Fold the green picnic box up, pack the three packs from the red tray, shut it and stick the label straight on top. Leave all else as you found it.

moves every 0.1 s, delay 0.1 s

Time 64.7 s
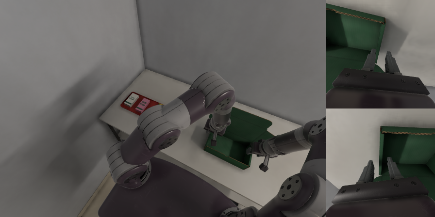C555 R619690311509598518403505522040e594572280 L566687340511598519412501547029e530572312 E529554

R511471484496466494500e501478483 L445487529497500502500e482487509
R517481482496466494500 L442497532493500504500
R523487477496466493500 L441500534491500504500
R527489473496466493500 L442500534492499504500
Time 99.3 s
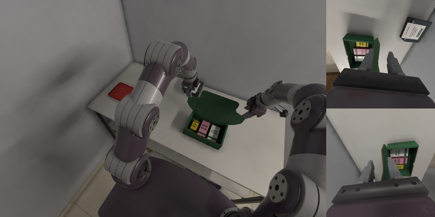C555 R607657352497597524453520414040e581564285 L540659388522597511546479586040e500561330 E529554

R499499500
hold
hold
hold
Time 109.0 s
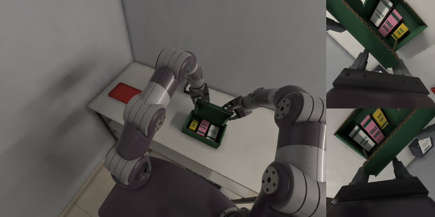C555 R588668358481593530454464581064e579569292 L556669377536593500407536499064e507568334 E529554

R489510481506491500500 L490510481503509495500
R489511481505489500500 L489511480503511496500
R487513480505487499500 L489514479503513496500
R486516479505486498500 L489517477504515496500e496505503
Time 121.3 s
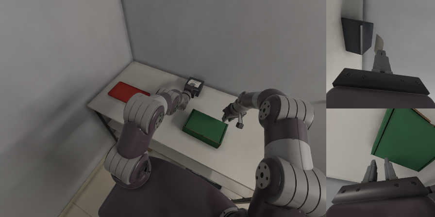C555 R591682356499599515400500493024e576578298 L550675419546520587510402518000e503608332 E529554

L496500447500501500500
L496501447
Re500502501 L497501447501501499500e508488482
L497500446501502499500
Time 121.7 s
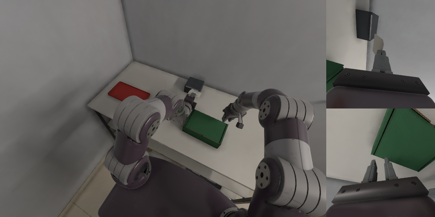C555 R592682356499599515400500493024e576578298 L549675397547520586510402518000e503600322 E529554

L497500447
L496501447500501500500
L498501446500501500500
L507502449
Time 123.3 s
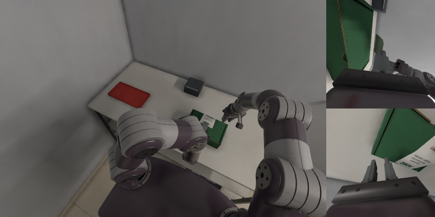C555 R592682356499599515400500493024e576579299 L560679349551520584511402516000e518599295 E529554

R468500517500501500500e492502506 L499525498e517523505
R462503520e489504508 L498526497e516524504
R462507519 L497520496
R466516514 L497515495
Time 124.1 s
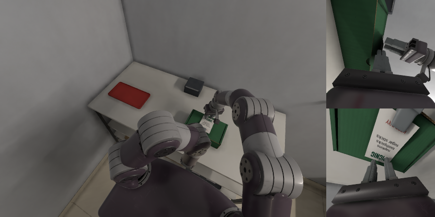C555 R570692367500599515400500494024e564589307 L560692347551519584511402516000e525612296 E529554

R500506499
hold
hold
L499499499500500500510
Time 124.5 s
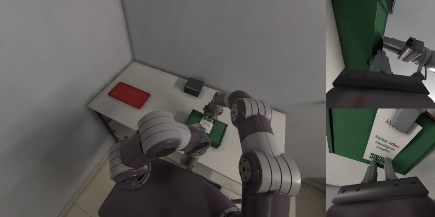C555 R570694368499599515400500494024e564591308 L560692348551520584511402516000e524612297 E529554

L497498497499501500509
L490497490498508502500
L481497482496516504500
L475500479495524505500
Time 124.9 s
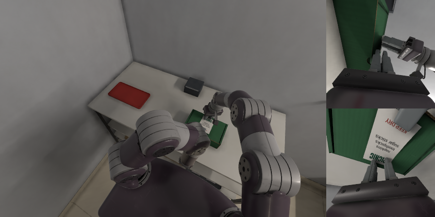C555 R569694368499599515400500494024e563591308 L558691346555522581513402517008e523610297 E529554

L473506479494531506500
L478520482495532505500e468511567
R499503498 L487531488497527503500
R497503494 L495526497498516501500
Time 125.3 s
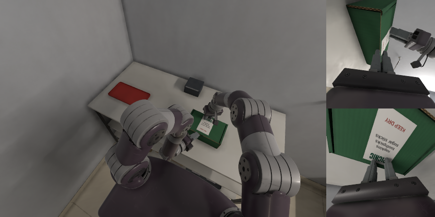C555 R570693368500599515400501494024e564591308 L548695338579533552528405517008e511608316 E529554

R494503489 L500513503500507500500
R490503481 L504504505
R488504477 L505500506
R487504475 L504499506
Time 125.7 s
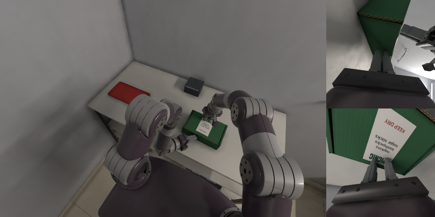C555 R568693364500599516400501494024e563588306 L547702337586534539531406514008e504614324 E529554

R487504475499501501500
R487504476
R488504477
R489504480
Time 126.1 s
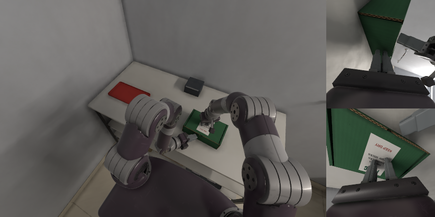C555 R562694356500599516400501495025e560583303 L548702339586534539531406514008e504614325 E529554

R492503484
R495503489
hold
hold
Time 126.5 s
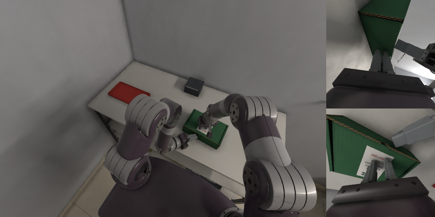C555 R559694350500599516400501495024e558580301 L548702339586534539531406514008e505614325 E529554

hold
R500499497 L497497499
R500492496 L492492500500500501500
R504475496 L484477503499500503500
R509459493500500500540 L478461506498500505500
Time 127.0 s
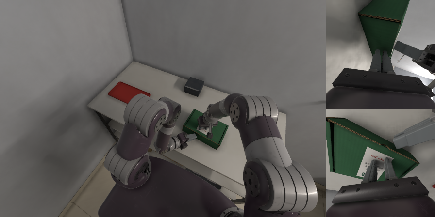C555 R559693349500599515400500495024e557579300 L547701339585534539531406514008e503612326 E529554

R515454488500500500540 L473455509497500505500
R521457484500500500540 L470457514497500505540
R528468479499500500530 L467465520497500506540
R535478474 L463472526497500507540
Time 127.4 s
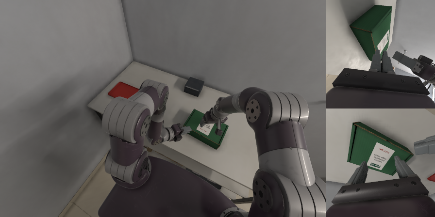C555 R565675345499599516400500494078e561565292 L536684344583542538538409518016e490590329 E529554

R539485470 L461476529497500506540
R540488469 L460478529498500506538
R540489468 L459479529498500506500
R540489468 L460481528498500506500
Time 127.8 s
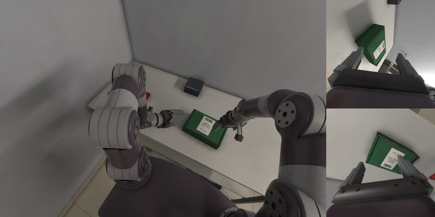C555 R581668334499599515400500494094e569558282 L519673356578551536547414521094e473574328 E529554

R539489469 L475489517498500504500
R537490470
R524493481 L500499500
R509497492
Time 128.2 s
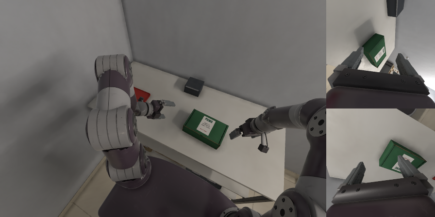C555 R597663321499599516400499494094e577554273 L508668364575556534551417523094e466568327 E529554

hold
hold
L499499499
hold
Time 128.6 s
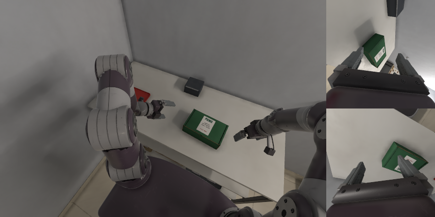C555 R599663319499599515400500494094e577553272 L508668364575556534551417523094e466568327 E529554

hold
hold
hold
hold
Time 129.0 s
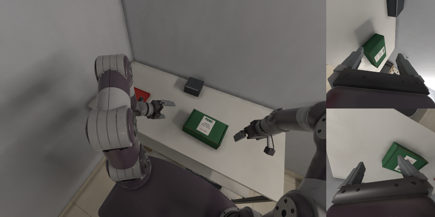C555 R599663319499599515400500494094e577553272 L508668364575556534551417523094e466568327 E529554

hold
hold
hold
hold
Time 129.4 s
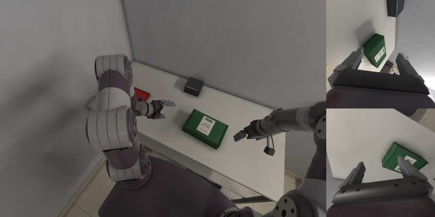C555 R599663319499599515400500494094e577553272 L508668364575556534551417523094e466568327 E529554

hold
hold
hold
hold
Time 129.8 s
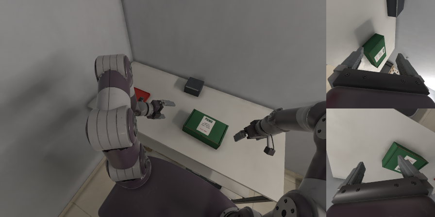C555 R599663319499599515400500494094e577553272 L508668364575556534551417523094e466568327 E529554

done
